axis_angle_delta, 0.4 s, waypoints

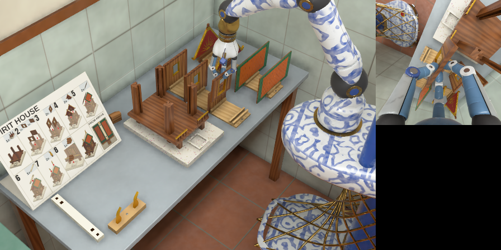R 479 -23 270, 2 7 -100, 96 -29 0, 12, tips 0 -8 147, 13 10 148, -13 10 148. Base. Camera 57 1299 1408, 27 -65 -71, -92 -39 0

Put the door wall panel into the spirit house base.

position: 9.4 8.4 7.4; rotation: 1.00 0.08 0.06 0.7; gripper: 0.0; thumb: 0.0 1.7 -0.9; index: -0.8 -1.5 -0.7; middle: 0.8 -1.5 -0.7
